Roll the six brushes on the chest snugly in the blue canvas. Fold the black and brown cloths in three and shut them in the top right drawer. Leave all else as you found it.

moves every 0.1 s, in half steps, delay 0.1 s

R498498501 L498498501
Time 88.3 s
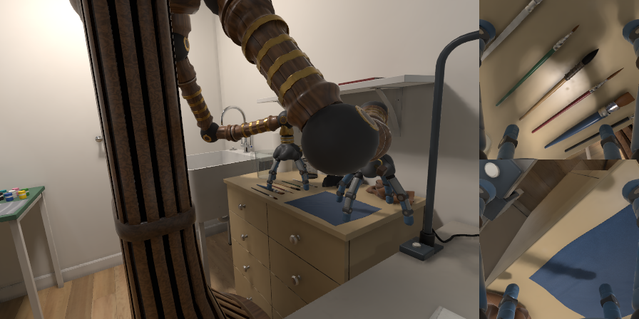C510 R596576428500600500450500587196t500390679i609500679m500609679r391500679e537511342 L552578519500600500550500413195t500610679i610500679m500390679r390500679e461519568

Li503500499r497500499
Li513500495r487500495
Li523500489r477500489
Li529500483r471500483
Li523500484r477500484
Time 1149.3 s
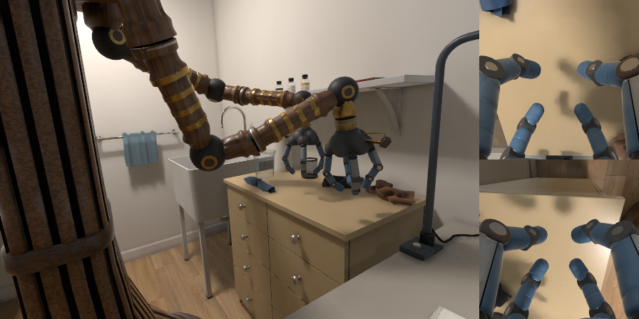C510 R584558430515598508404512527050t500465679i535500679m500535679r465500679e475525425 L566561496500600500527500596072t500546679i546500679m500455679r454500679e474468543

L507500496
hold
hold
hold
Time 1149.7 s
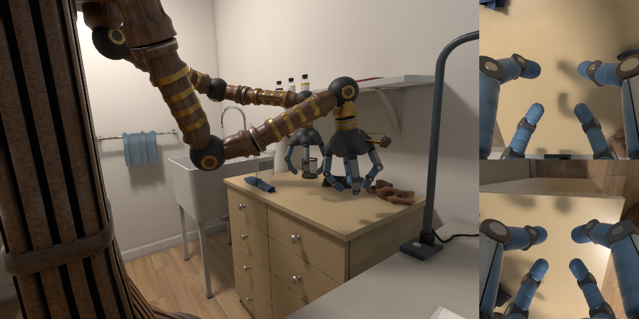C510 R584558430515598508404512527050t500465679i535500679m500535679r465500679e475524425 L567561496500600500526500596072t500546679i546500679m500455679r454500679e475468542

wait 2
L498498501
Le505494497
hold
L496498499
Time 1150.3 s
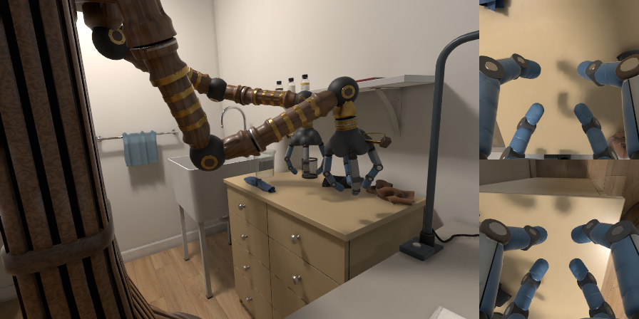C510 R584558430515598508404512527050t500465679i535500679m500535679r465500679e475525425 L567561496500600500526500596072t500546679i546500679m500455679r454500679e475467542

hold
Lt500496500i497500500m500503500r503500500
L493498502t500494500i495500500m500505500r505500500
L486496506t500494500r505500500
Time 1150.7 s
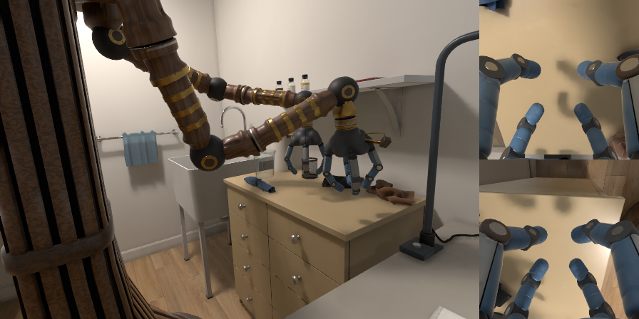C510 R584558430515598508404512527050t500465679i535500679m500535679r465500679e475525425 L566561496500600500526500596066t500543679i543500679m500457679r457500679e475467543

L478496510t500495500i495500500m500505500r505500500
L473496513501500498500t500497499i497500499m500503499r503500499
L470496516t500496498i495500498m500505498r505500498
L467496520502500499500t500499500i499500500m500501500r501500500
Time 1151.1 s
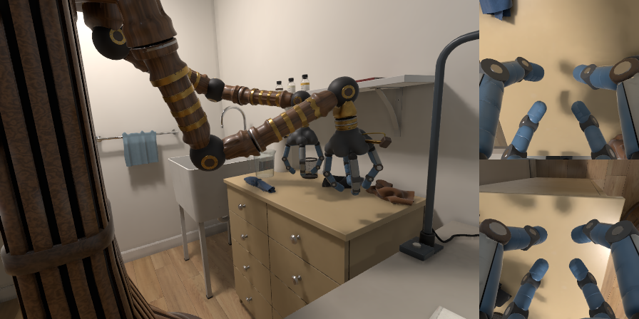C510 R584558430515598508404512527050t500465679i535500679m500535679r465500679e475525425 L562560498501600500527500596057t500538679i539500678m500461678r461500679e470468548

L462496522t500497499i497500499m500503499r504500499
L457496525t500498500m500502500
L454496528501500498500t500502501i500500501m500500501r500500501e466498536
L454496528t500503501r498500501
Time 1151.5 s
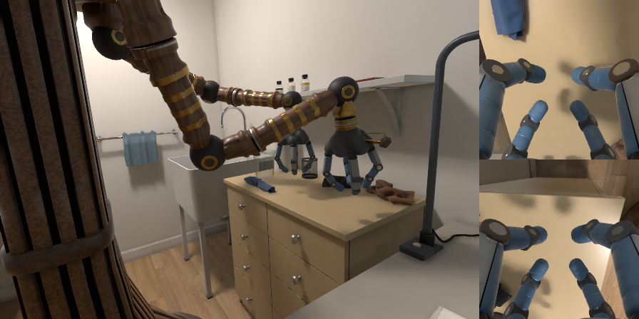C510 R584558430515598508404512527050t500465679i535500679m500535679r465500679e475524425 L554560504502600501526498596051t500535678i536500677m500464678r465500678e462469556

L454496530501502498500
L454498528
L456500531
L456500531502500499500
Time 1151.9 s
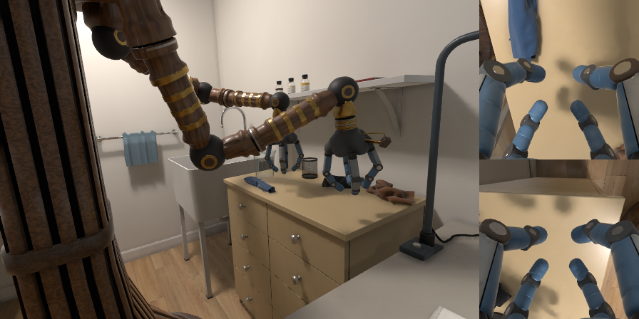C510 R584558430515598508404512527050t500465679i535500679m500535679r465500679e475524425 L544559510504600501527497596056t500538679i538500679m500462679r462500679e453469564

L456498531502502499500
L454500535502502499500e460496530
L453502538501502498500e455494533
L450506542501502498500
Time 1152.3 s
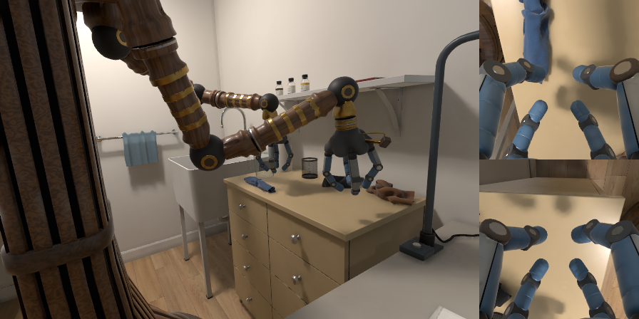C510 R584558430515598508404512527050t500465679i535500679m500535679r465500679e475525425 L534560518506600503528495596056t500538679i538500679m500462679r462500679e442469572

L450508542
L450510542502502499500
L455512539
L461514532501502498500
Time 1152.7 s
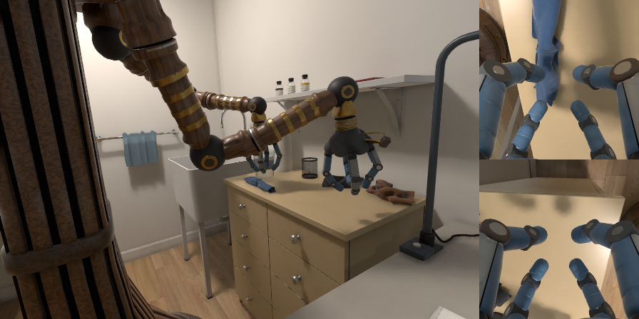C510 R584558430515598508404512527050t500465679i535500679m500535679r465500679e475525425 L524562527508600504530494595056t500538679i538500679m500462679r462500679e429469577

L470516523501502498500
L479518515502502499500
L488524507
L494530500
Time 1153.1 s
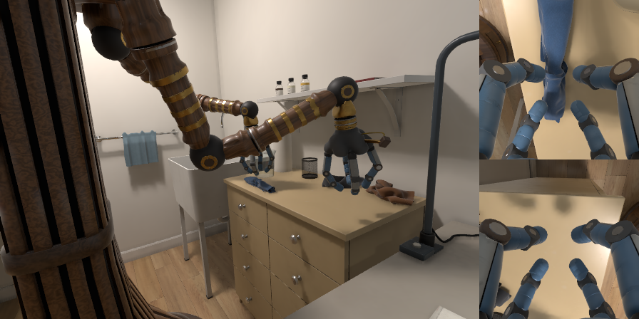C510 R584558430515598508404513527050t500465679i535500679m500535679r465500679e475525425 L518567533509599505531493595056t500538679i538500679m500462679r462500679e423471579

L496536499
L498538499
L499534498e505514491
L497530497e502512492
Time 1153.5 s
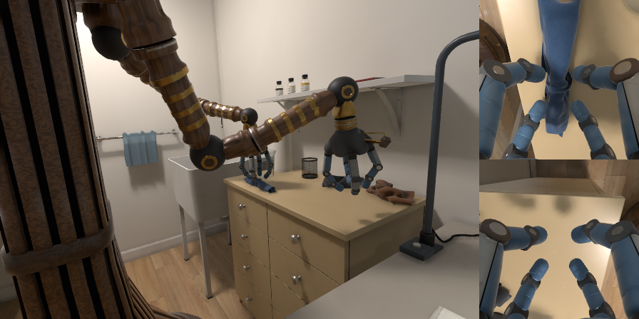C510 R584558430515598508404513527050t500465679i535500679m500535679r465500679e475525425 L517575533509599505531493595056t500538679i538500679m500462679r462500679e423475577

L499526498e502512492
L499520498e504510493
L499508498
hold
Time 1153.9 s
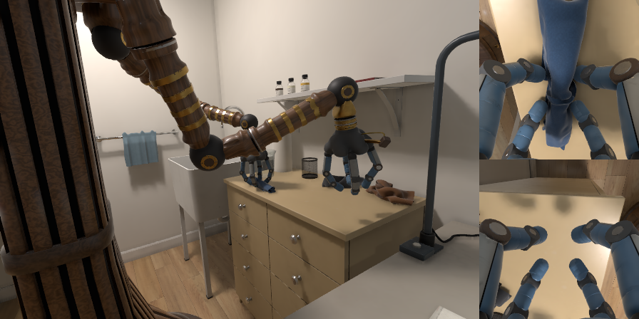C510 R584558430515598508404513527050t500465679i535500679m500535679r465500679e475524425 L517580533509599505531493595056t500538679i538500679m500462679r462500679e424476576

hold
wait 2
L501498496
hold
hold
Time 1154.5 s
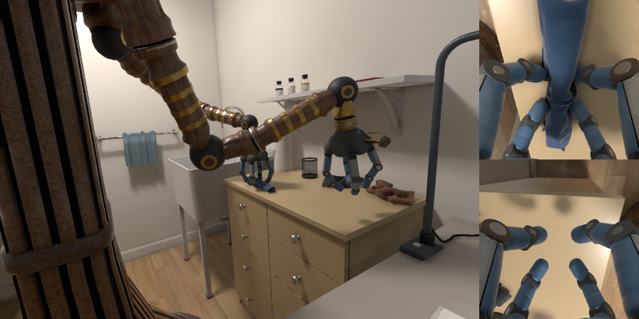C510 R584558430515598508404513527050t500465679i535500679m500535679r465500679e475524425 L517580532509599505531493595056t500538679i538500679m500462679r462500679e424476576

hold
Lt500495500i495500500m500505500r505500500
hold
Lt500495500i495500500m500505500
Lt500495500i495500500m500505500r505500500
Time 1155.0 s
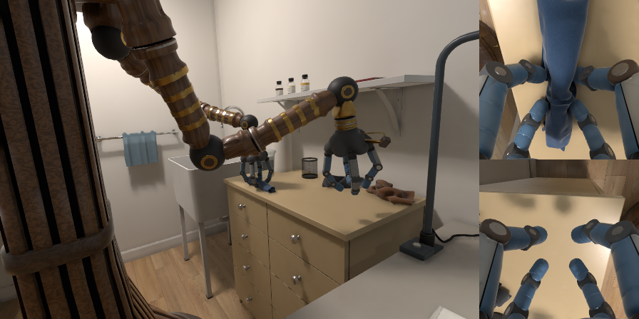C510 R584558430515598508404513527050t500465679i535500679m500535679r465500679e475524425 L517580532509599505531493595047t500533679i533500679m500467679r467500679e424476576

Lt500495500i495500500m500505500r505500500
Lt500495500i494500500m500505500r505500500
Lt500495500i494500500m500506500r505500500
Lt500495500i494500500m500506500r505500500
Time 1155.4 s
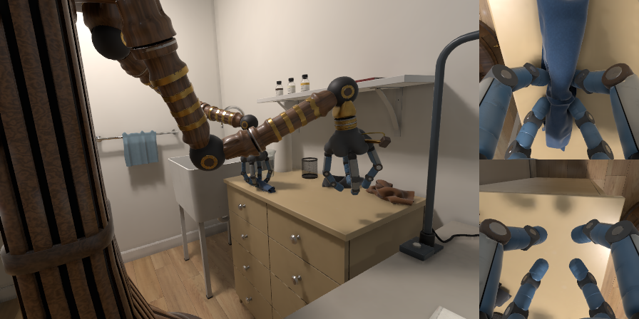C510 R584558430515598508404513527050t500465679i535500679m500535679r465500679e475524425 L518580532509599505531493595036t500528679i528500679m500472679r471500679e424476576

Lt500495500i494500500m500506500r505500500
Lt500495500i494500500m500506500r505500500
Lt500495500i494500500m500506500r505500500
Lt500494500i493500499m500507499r506500500
